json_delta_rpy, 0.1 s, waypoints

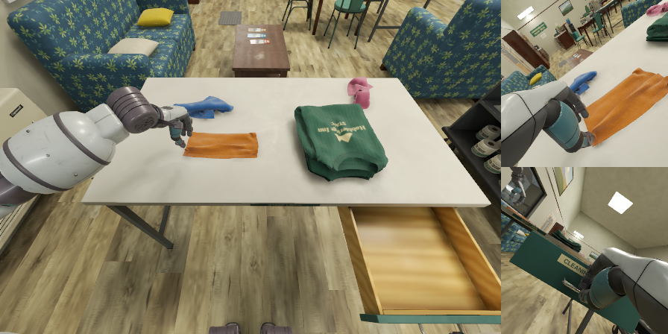R 105 -537 715, 69 3 -72, 72 2 69, 0, tips 21 52 152, 30 69 154, 6 70 155. L 691 239 894, 3 -1 -100, -99 13 -3, 33, tips 21 -31 153, 30 -84 154, 6 -85 154. Base. Head 0 55. Camera 192 0 1423, 57 0 -82, 0 -100 0

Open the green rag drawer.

{"right": {"position": {"x": -10.0, "y": 0.0, "z": 50.0}, "rotation": {"roll": -0.1, "pitch": 0.4, "yaw": 0.0}, "grip": 0.16, "thumb": {"thumb_x": 0.2, "thumb_y": -14.5, "thumb_z": 2.3}, "index": {"index_x": 0.1, "index_y": 9.3, "index_z": 0.7}, "middle": {"middle_x": 0.0, "middle_y": 8.5, "middle_z": 0.1}}, "left": {"position": {"x": 0.2, "y": 0.0, "z": 0.3}, "rotation": {"roll": 0.1, "pitch": 0.2, "yaw": 0.3}, "grip": 0.39, "thumb": {"thumb_x": 0.1, "thumb_y": 7.1, "thumb_z": 0.0}, "index": {"index_x": 0.0, "index_y": -6.8, "index_z": 0.0}, "middle": {"middle_x": 0.0, "middle_y": -6.9, "middle_z": 0.0}}, "base": {"forward": 0.1, "left": 0.0, "turn_left": 0.0}, "head": {"pan": 0.0, "tilt": -0.1}}
